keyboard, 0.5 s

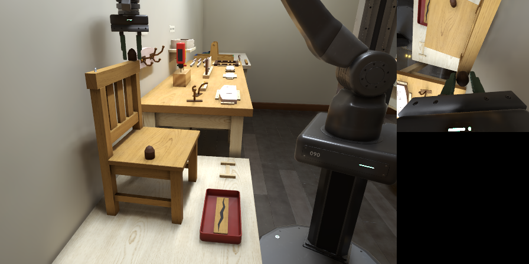R -212 92 901, 0 100 0, -97 0 -26, 34. Base. Camera 531, 0 37 93, 100 -1 0

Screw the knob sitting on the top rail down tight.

> r1 q60
